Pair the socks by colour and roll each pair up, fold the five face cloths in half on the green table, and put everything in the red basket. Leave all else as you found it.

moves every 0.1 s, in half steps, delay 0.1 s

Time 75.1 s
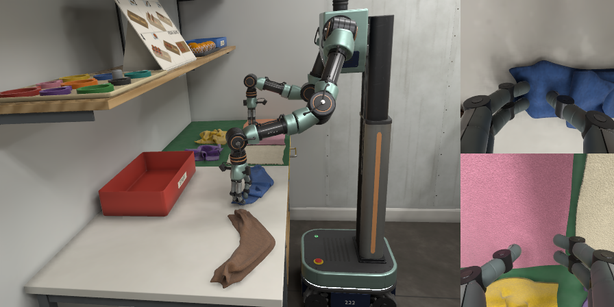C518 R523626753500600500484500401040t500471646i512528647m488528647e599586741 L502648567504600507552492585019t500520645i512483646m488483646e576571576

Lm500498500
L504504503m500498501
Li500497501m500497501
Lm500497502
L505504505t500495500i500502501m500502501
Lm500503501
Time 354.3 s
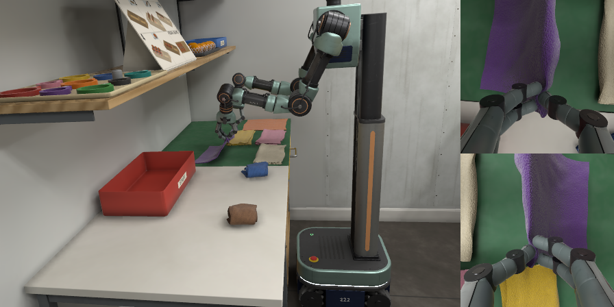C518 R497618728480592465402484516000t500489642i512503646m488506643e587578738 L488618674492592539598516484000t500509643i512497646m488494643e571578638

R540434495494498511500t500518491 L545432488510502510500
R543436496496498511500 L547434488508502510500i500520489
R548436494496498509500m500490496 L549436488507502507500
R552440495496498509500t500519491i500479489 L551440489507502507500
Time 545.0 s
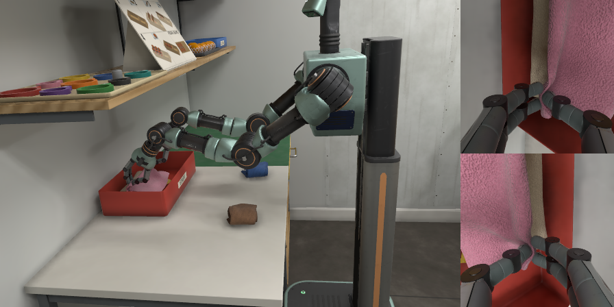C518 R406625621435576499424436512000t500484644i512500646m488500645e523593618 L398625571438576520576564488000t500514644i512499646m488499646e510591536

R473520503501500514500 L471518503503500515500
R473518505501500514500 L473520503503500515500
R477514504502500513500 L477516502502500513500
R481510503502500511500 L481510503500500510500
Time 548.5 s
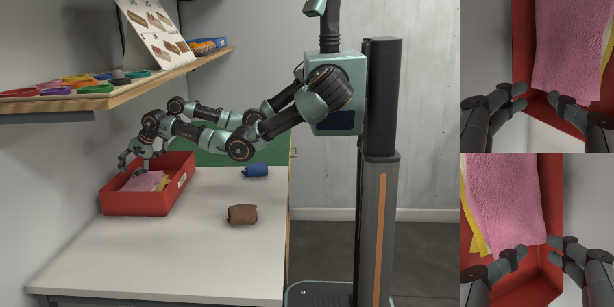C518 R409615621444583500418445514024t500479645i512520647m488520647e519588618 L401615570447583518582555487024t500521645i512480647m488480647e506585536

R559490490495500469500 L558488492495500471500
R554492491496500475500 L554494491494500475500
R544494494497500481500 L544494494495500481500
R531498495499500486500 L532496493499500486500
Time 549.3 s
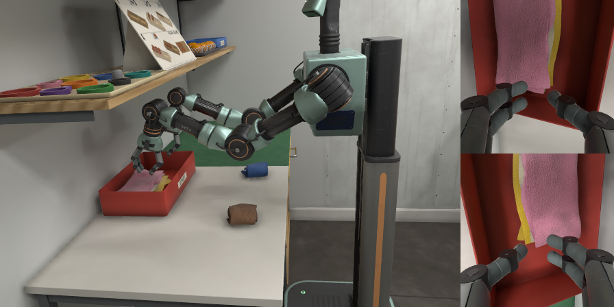C518 R424614618466594497407467515024t500479645i512520647m488520647e519587617 L416614567469594514593532485024t500521645i512480647m488480647e506584537

hold
R504498503498502498500t500491500i500508500m500508500 L503498496498502500500t500508500i500492500m500491500
R505498505498506498500t500483500i500517500m500517500 L505498493498508500500t500517500i500483500m500483500
R511498508496514499500t500476500i500524500m500524500 L508498487496514501500t500524500i500476500m500476500
R516500511494520499500t500474500i500527500m500527500 L511500484492520501500t500527500i500473500m500473500
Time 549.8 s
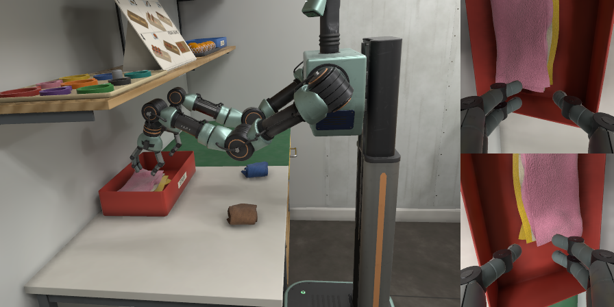C518 R424614619467594497407468519045t500468646i512530647m488530647e518586618 L416614567470594514593532481045t500532646i512470647m488469647e506584537

R520500516492524497500t500475500i500528500m500528500 L514500480490526500500t500527500i500472500m500472500
R521500518493526495500t500473500i500524500m500524500 L516500477488528500500t500527500i500476500m500477500
R521502518493528495500t500479500i500522499m500522499 L517502475488530500500t500521500i500477499m500477499
R521500518492530497500t500487500i500515499m500515499 L514500476488530498500
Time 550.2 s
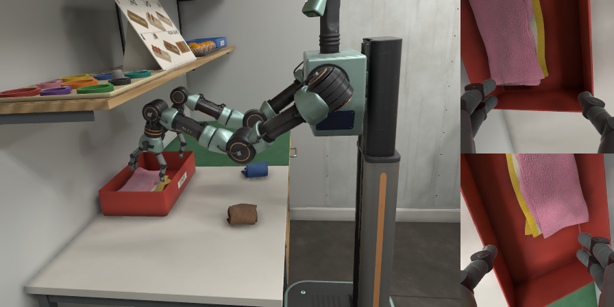C518 R428614622469595498411472537110t500435646i512562648m488562648e520589619 L419614562472595512587530462111t500566646i512437648m488438648e507587535

R521500518491530496500t500494500 L514500476488530498500t500506499m500492499
R521500518491528496500t500495499 L517500475488530500500
R521502518493528495500t500498499 L517502475488530500500
R521500518493528495500 L514500476488530500500
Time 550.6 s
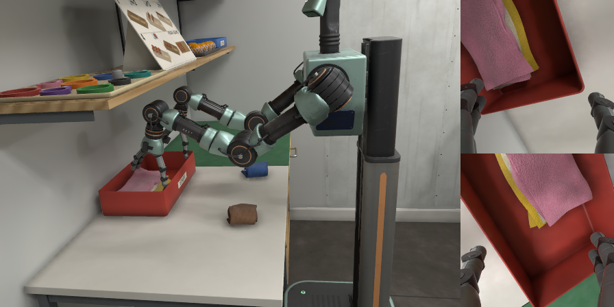C518 R432615626471596498421477556126t500425646i512574646m488574647e522591621 L422615557475596509576525441126t500575645i512426647m488426647e507589533

R521500518492528497500 L514500476488530500500
R521500518492530497500 L516500477488530500500
R521500518491528494500 L516500477488530498500
R521500518491528494500 L515500474488530498500
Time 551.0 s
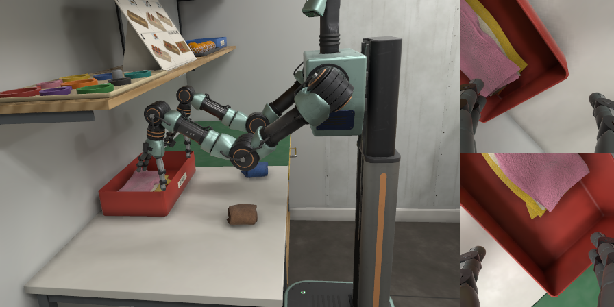C518 R436615630474597498434483573126t500425645i512574647m488574647e523593623 L424615552477597506561519423126t500575645i512426647m488426647e509591532

R521502518492530497500 L515502474488530500500
R521500518492528497500 L516502477488530500500
R523500518491528496500 L516500477488530500500
R523500518491528494500 L516498477488530500500
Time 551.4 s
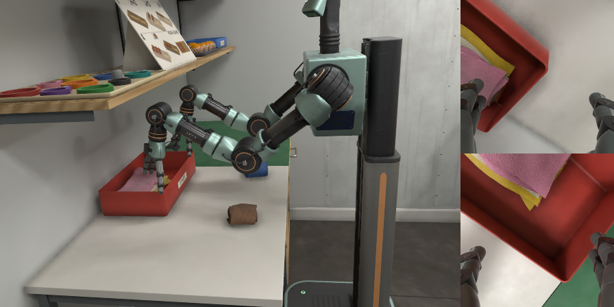C518 R441616634476597497450490586126t500425645i512574647m488574647e525595626 L427616547479598503542512410126t500575645i512426647m488426647e510593530

R521502520493530495500 L514500476488530500500
R519500518492528497500 L514502476488530498500
R518500515492524497500 L514502478490524498500
R516498513494518497500 L511500484492518501500
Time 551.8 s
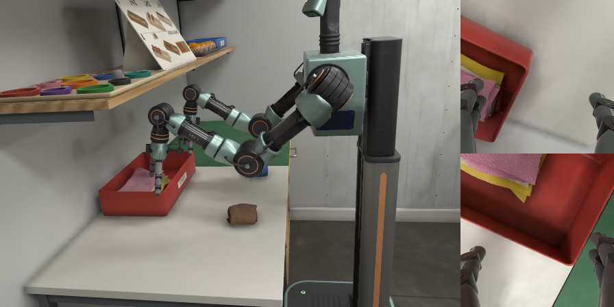C518 R444616638478598496467496594126t500425645i512574647m488574647e527597630 L430616542479598499524504403126t500575645i512426647m488426647e511596529

R511498508496514497500 L508498489494514501500
R508500503498508500500 L505498493496508499500
hold
hold
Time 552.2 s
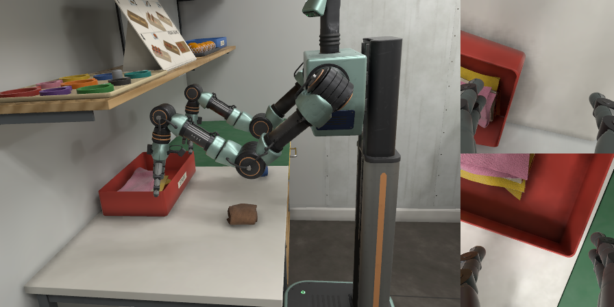C518 R446617640479598495478500597126t500425645i512574647m488574647e527598632 L431617540479598497513500401126t500575645i512426647m488426647e512597528

hold
B497500500
B488499500
B475498499
R508492499500500500500 B462497499
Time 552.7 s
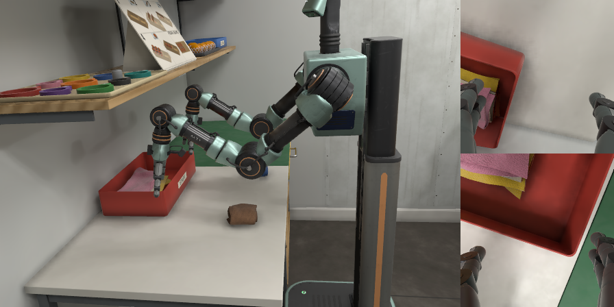C518 R447617640480598496477500597126t500425645i512574647m488574647e529598632 L431617539480598497514500401126t500575645i512426647m488426647e514597528

B451496498
B444495498
B437494498
B435494498
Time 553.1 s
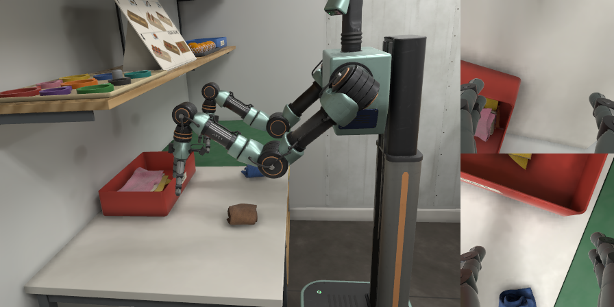C518 R468616639480598496478500598126t500425645i512574647m488574647e549598631 L452616539479598497513500401126t500575645i512426647m488426647e533597527

B435495498
B439495498
R500500498 B444495498
B452496498
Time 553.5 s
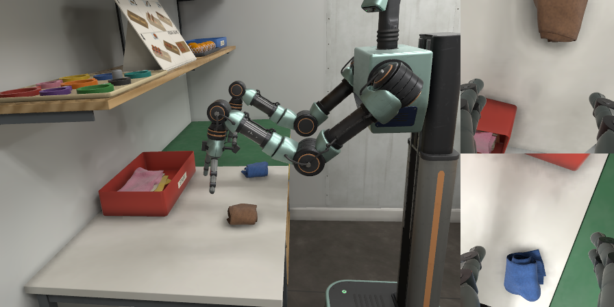C518 R492616638480598496478500598126t500425645i512574647m488574647e576598629 L476616538479598497513500401126t500575645i512426647m488426647e560597525

B462497499
B476498499
B488499500
hold
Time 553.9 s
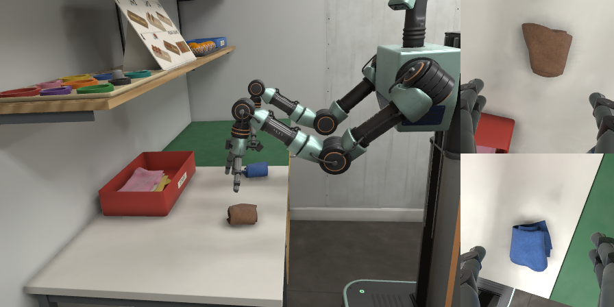C518 R513616637479598496479500598126t500425645i512574647m488574647e593597628 L496616537479598497512500401126t500575645i512426647m488426647e576597524

L498502500
hold
hold
hold
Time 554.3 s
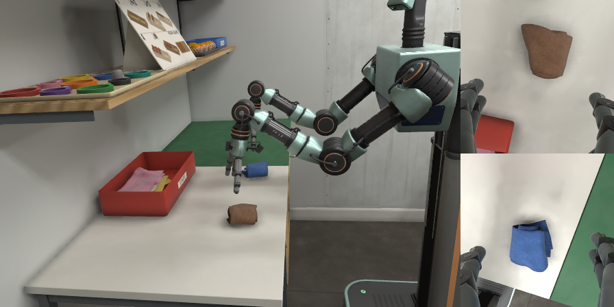C518 R512617637480598496479500598126t500425645i512574647m488574647e593598628 L495617537480598497512500401126t500575645i512426647m488426647e577597524

hold
hold
hold
hold
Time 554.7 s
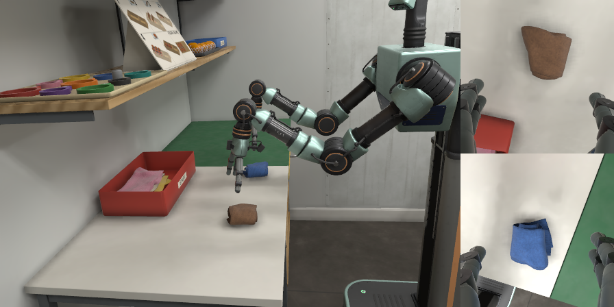C518 R513617637480598496479500598126t500425645i512574647m488574647e594598628 L496617537479598497512500401126t500575645i512426647m488426647e577597524

hold
R505504497500500498500t500502501i500499501m500499501 L505504497500500498500t500494500i500507500m500505500
R507514495501500496500t500507503i500495502m500495502 L507514495501498496500i500510500
R510530492501498492500t500503500i500497500m500497500 L510530490501498492500t500494500i500504500m500505500
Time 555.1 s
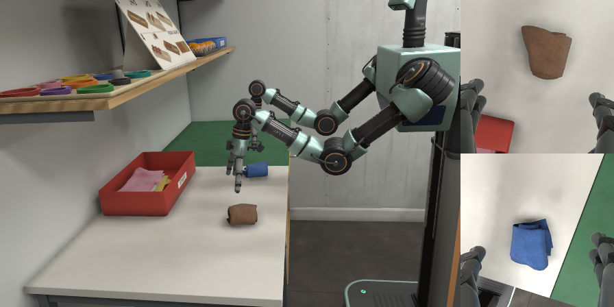C518 R513617637480598496479500598126t500425645i512574647m488574647e594598628 L496617537480598497512500401126t500574645i512427647m488427647e577597524

R512542490502498488500t500506502i500496501m500496501 L513542486502498488500t500496500i500504500m500504500
R514548488505498485500t500512503i500491503m500491503 L513548484503496484500t500497500i500502500m500505500
R514548490505498485500t500501500i500499500m500499500 L513550486503496484500i500500499m500501500
R512550492505498485500t500504501i500496501m500496501 L510550490503496484500t500494502i500504501m500505501
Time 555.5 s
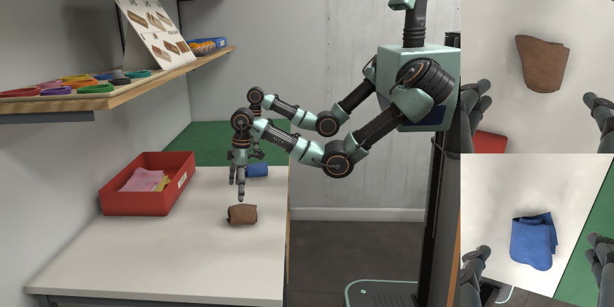C518 R515626635489599497478500597118t500433648i512568648m488569648e594599625 L498626535488599498514500401115t500567645i512435647m488434647e577599521

R509552494503498484500t500494498i500505498m500505498 L510552492503496484500t500499500i500501500m500501500
R507552495502498490500t500493498i500505498m500505498 L507550495502498488500t500495501i500505501m500505501
R506550499501500494500t500493497 L507550497501500494500t500502499i500499499m500498499
R506546499 L504546499m500498499
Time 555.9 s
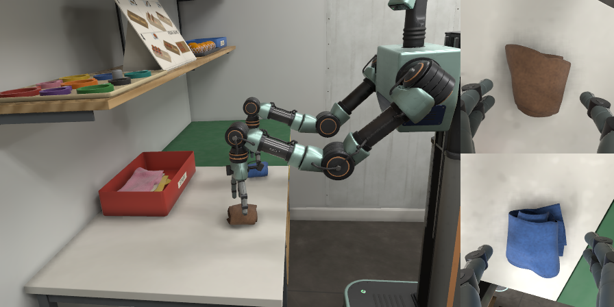C518 R517637634499600499476500597120t500432647i512569648m488569648e594599623 L500637533499600500517500401109t500563646i512437647m488438647e576599518

R504538499 L504538499m500498499
R504528499 L502526498t500501500i500499500
R502516500 L502516500
hold
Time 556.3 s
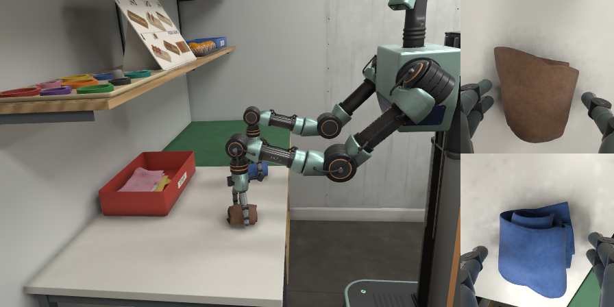C518 R518646634500600500477500597126t500428645i512571647m488571647e596600623 L501645533500600500517500401112t500565646i512436646m488436647e578600517

R502500500
L502498498
hold
hold
hold
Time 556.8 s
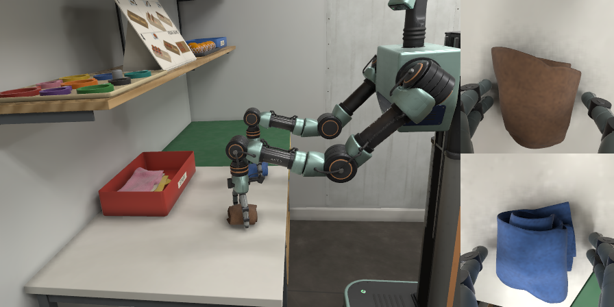C518 R518647634500600500477500597126t500428645i512571647m488571647e596600623 L501647533500600500517500401112t500565646i512436647m488436647e578600517

R502500500 L502500500
R502504500 L502504500
R502506498 L502508500
R502508498 L502508500
R502506498 L502506500
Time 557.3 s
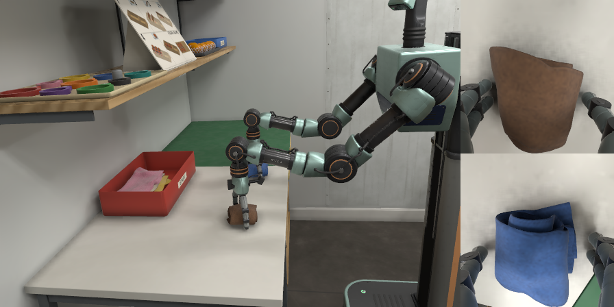C518 R518648634500600500477500597126t500428645i512571647m488571647e596600623 L500648533500600500517500401112t500565646i512436647m488436647e578601517

L502504498
R502500500 L504502499
R502500500 L502502498
R502500500 L502502500
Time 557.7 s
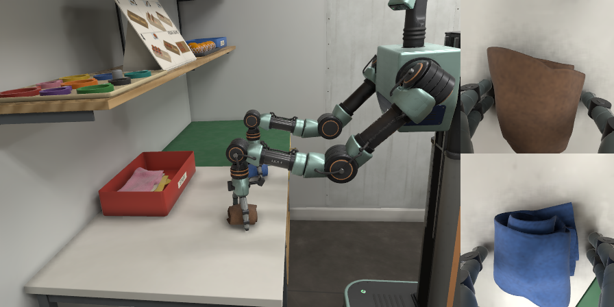C518 R518649634500600500477500597126t500428645i512571647m488571647e596601623 L501649533500600500517500401112t500565646i512435647m488436646e578601517

hold
Li500501500
hold
Rm500499500
Rt500510501i500492500m500492500 Lt500491500i500509500m500509500
Rt500514501i500489500m500489500 L502500500t500488500i500513500m500512500
Rt500512500i500489500m500489500 Li500513500m500513500
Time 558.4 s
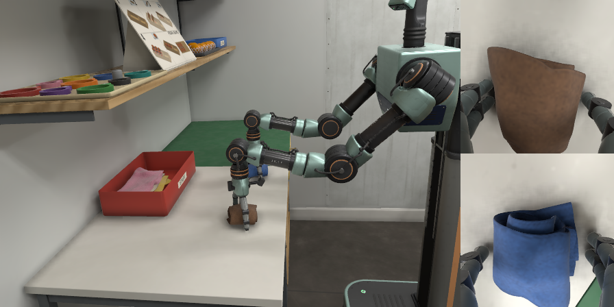C518 R518649634500600500476500597118t500433646i512568647m488567647e596601623 L500649533500600500517500401106t500563646i512439646m488440646e578601517

Rt500508500i500489500m500489500 Lt500492500i500513500m500513500
Rt500505500i500489500m500489500 L502500498t500494500i500513500m500513500
Rt500504500i500489500m500489500 Lt500494500i500513500m500513500
Rt500505500i500488500m500488500 L502500498t500493500i500513501m500513501
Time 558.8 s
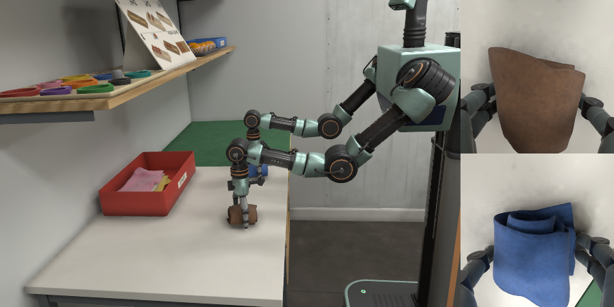C518 R518649634500600500477500597095t500443646i512555647m488555647e596601623 L501649533500600500517500401081t500553646i512454646m488454646e578601517

Rt500507500i500488500m500488500 Lt500492500i500511501m500511501
Rt500508500i500488500m500488500 Lt500491500i500505500m500505500
R502500498t500508499i500488500m500488500 Lt500491500i500505500m500504500
Rt500508499i500490500m500490500 Lt500491500m500503500
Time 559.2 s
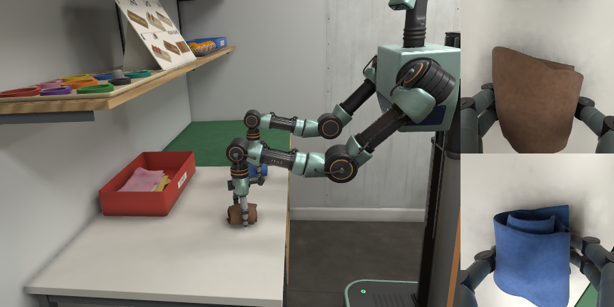C518 R517649634500600500477500597076t500450646i512543646m488543646e596601623 L501649533500600500517500401062t500544646i512464647m488464647e578601517

Rt500508500i500495500m500495500 L502500498t500499500m500503500
R502500498t500508500i500496500m500496500 Lt500496499i500507499m500507499
Rt500500501i500499500m500499500 Lt500492499i500510499m500511499
Rt500503500i500495500m500495500 Lt500490499i500510499
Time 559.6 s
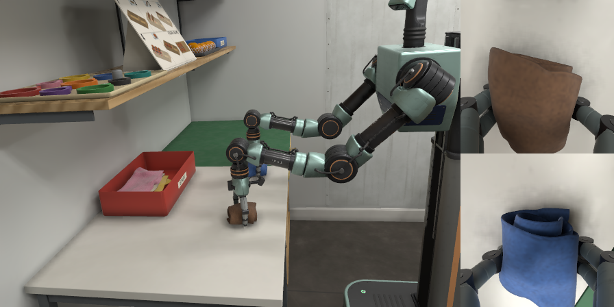C518 R517649634500600500477500597061t500459645i512537646m488537646e596601623 L501649533500600500517500401053t500538645i512468646m488469646e578601517

R502498498t500507499i500492499m500492499 Lt500491499i500509499m500509499
Rt500511499i500490499m500490499
R502500498t500510499i500491499m500491499 Lt500497500i500504500
Rt500508499i500493499m500493499 Lt500499500m500503500
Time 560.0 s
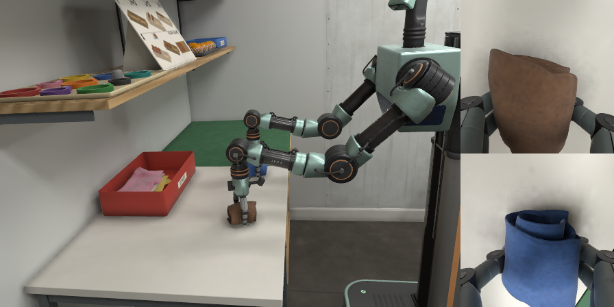C518 R517649634500600500476500597047t500466645i512529646m488529646e596601623 L501649533500600500517500401035t500529644i512477645m488477645e578601517

Ri500495500m500495500 Lt500500501m500502501
Rt500502500m500496500 Lm500501501
hold
R502500500t500500501m500498501
Rt500499501 Li500501501
hold
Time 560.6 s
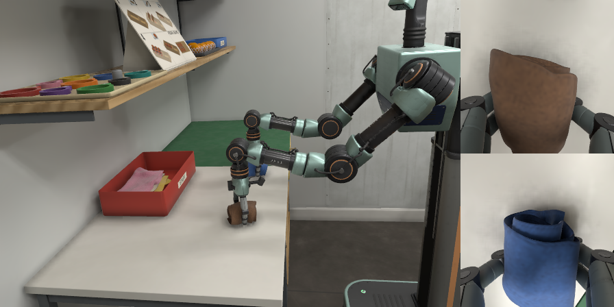C518 R518649634500600500477500597036t500470645i512523646m488524646e596601623 L501649533500600500517500401034t500530645i512478646m488479646e578601517

Ri500499501
R502500498 L502502500
hold
L502500498
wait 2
Rt500502500i500498500m500499500 Lt500498500i500502500m500502500
Rt500505499i500496499m500496499 Lt500495499i500504499m500504499
Rt500506499 Lm500505499
Ri500496499m500495499 Lt500495499i500505499
Rt500504499i500496499 Lt500496499m500504499
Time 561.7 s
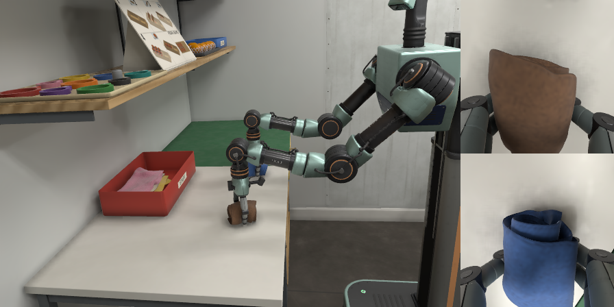C518 R518649634500600500477500597031t500473645i512520646m488521646e596601623 L501649533500600500517500401029t500527645i512480646m488481646e578601517

Rm500496500 Lt500496499i500504499
Rt500503500i500497500 Lm500503499
R502498500t500503500m500497500 Lt500497500i500503500m500503500
Ri500498500
Rt500503500i500497500m500497500
Rt500503500m500497500 Lt500497500i500503500m500503500
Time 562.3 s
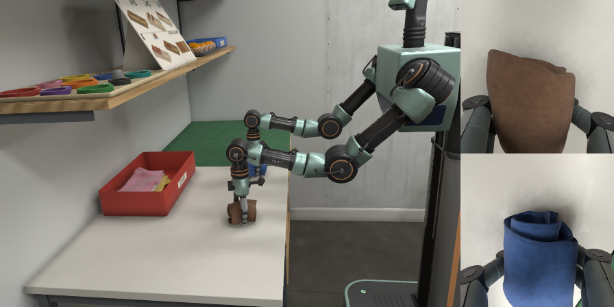C518 R518649634500600500476500597023t500477645i512516646m488517646e596601623 L501649533500600500517500401022t500523645i512483646m488485646e578601517

Lt500498500i500502500m500502500
R502494500i500498500 L500496500t500499500
R500490500500500502500 L500490500
R500480500t500501500i500499500 L500480500500498502500
R500472500500498502500m500499500 L500472500t500501500
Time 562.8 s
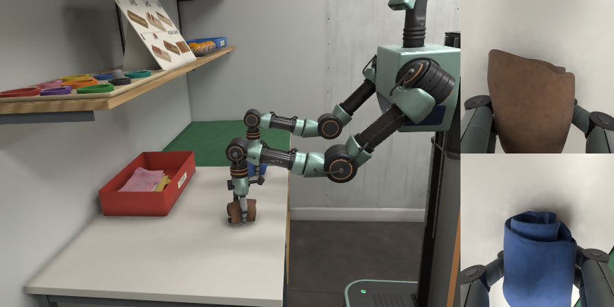C518 R517648634499600500476500597020t500478645i512515646m488516646e596601623 L500648533500600500517500401020t500523645i512484646m488486646e578601517

R500466500499498504500 L500466500499500504500m500500501
R498462502499500506500t500501500 L498462502
R498462502t500500499 L500462502499500504500i500500501
R498462502499500504500t500499500 L498462500499500504500
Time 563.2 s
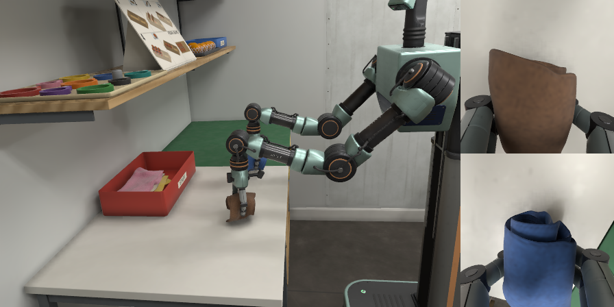C518 R517641634497600499476500597021t500477645i512515646m488516646e596600624 L500641533497600500517500401022t500524645i512485646m488485647e578600518

R500472500 L500472500m500500499
R500482500 L500482500500500502500
Rt500501500
R502496498i500500501 L502496500i500501499
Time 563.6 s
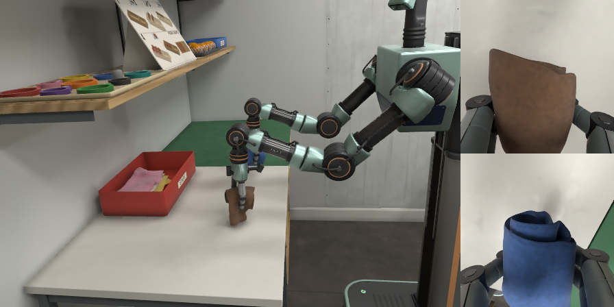C518 R516636634495600499476500597022t500476645i512515646m488516646e595600624 L499636533496600499517500401022t500524645i512484647m488485646e577599518

Lm500501500
hold
hold
hold
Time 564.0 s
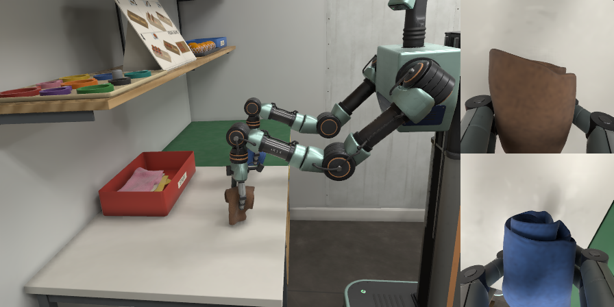C518 R516636634495600499476500597022t500476645i512516647m488516646e595599624 L499636533495600499517500401022t500524645i512485646m488485646e577599518

hold
hold
hold
hold
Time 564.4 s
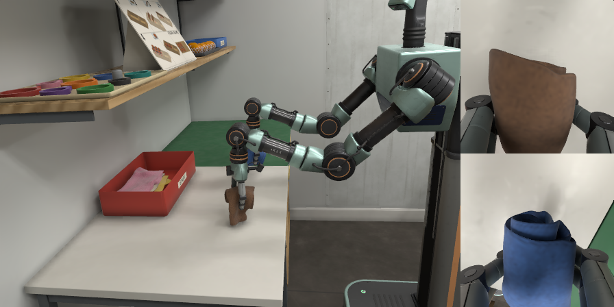C518 R516636634495600499476500597022t500476645i512516647m488516646e595599624 L499636533495600499517500401022t500524645i512485646m488485646e577599518

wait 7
R502496500500498502500 L500494500500496502500
R500492502502494502500 L500492500502492502500
R497488504502490502500 L498484502504484503500
R493484505504486503500 L493480503505478505500
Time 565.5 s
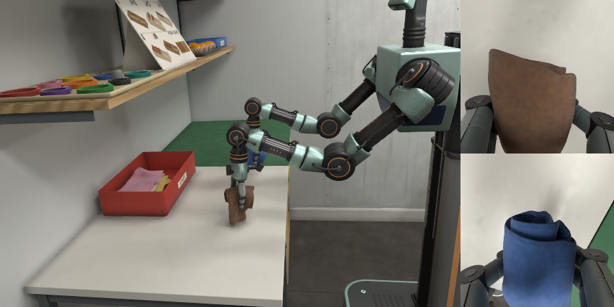C518 R516636634495600499474499597022t500476645i512516647m488516646e595600624 L499635533495600499520500402022t500524645i512485646m488485646e577599518

R491482506504482503500 L489474504507472507500
R490480508504478503500 L489472506509468508500
R488480510506478503500 L486470508509466506500
R488478510505478505500 L486470508509466508500
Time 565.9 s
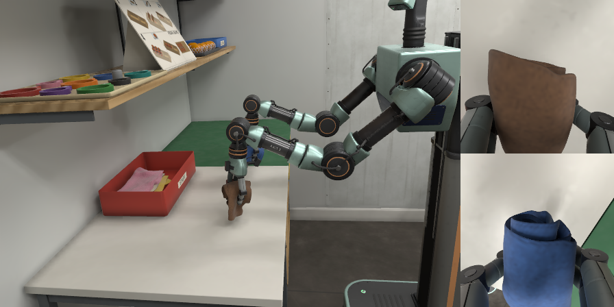C518 R514632636493600500462497592022t500476645i512516647m488516646e593598624 L497631534490599503538506408022t500524645i512485646m488485646e576599518

R486478510505478505500 L484470507509466508500
R486478512506478503500 L484472507509466508500
R488482510506478503500 L486474508507466507500
R490486508503478505500 L488478508509466508500
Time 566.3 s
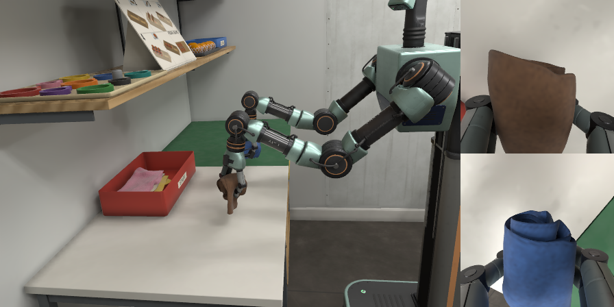C518 R510628638490599503448492585022t500476645i512516647m488516646e591595625 L493625536484599506559514421022t500524645i512485646m488486646e575597518

R490486508503478505500 L489480506509466508500
R490484508506478503500 L491480506509466508500
R490486508506478503500 L491480506509466508500
R490486508505476505500 L489482506509466508500
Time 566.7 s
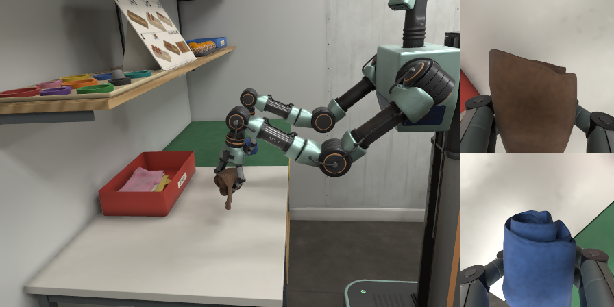C518 R508626640487599504435488575022t500476645i512515647m488516646e590594626 L490621538477597507576522439022t500524645i512485646m488486646e575596519

R490486508505476505500 L489482506509466506500
R490486508505478505500 L488480508509468506500
R488488508504478503500 L486480508507466507500
R488488508504478503500 L486482508507466507500
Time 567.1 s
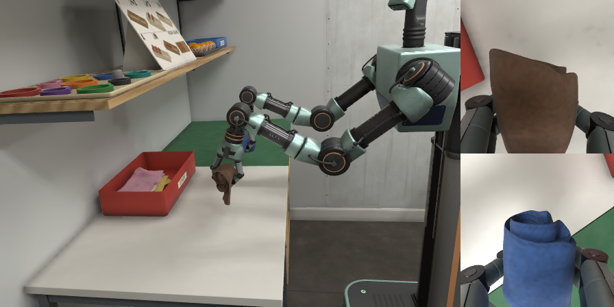C518 R505623642483598506423483562022t500476645i512515647m488516646e589593627 L487618539471596507588529461022t500524645i512485646m488486646e574595521

R488486510506478503500 L488482508509468508500
R488486510505478505500 L488480508509466508500
R488486510505478505500 L486480508509466508500
R488486510505478505500 L484482507507466507500
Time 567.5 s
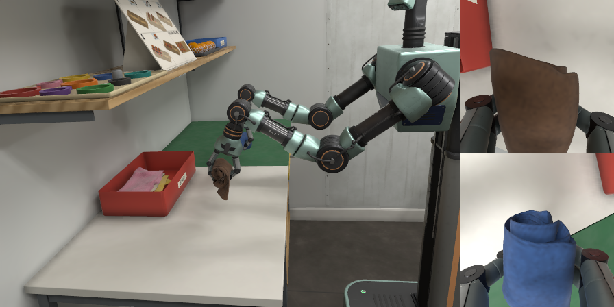C518 R502621644480598506415480548022t500476645i512515647m488516646e588591629 L483614541465594505593535486022t500524645i512485646m488486646e574594523

R488486510504478503500 L484482509507468507500
R488488510504478503500 L486482510509468508500
R486486512505478505500 L486480510509466508500
R486486512505478505500 L486480508509466508500
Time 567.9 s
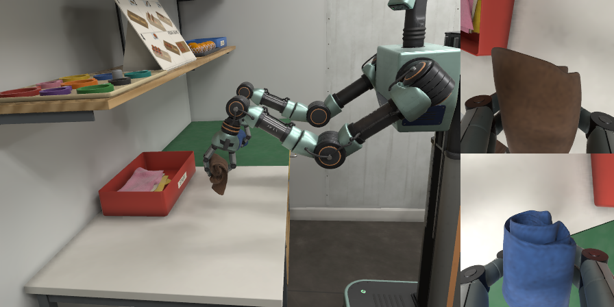C518 R499619646477597505409476533022t500476645i512515647m488516646e587588631 L479611543460591501591540511022t500524645i512485646m488486646e573592526

R488486510504480503500 L486482508507470507500
R490490508504484503500 L486486508505474505500
R493492507504488503500 L491488505505482505500
R497494504502492502500 L496492501504488503500
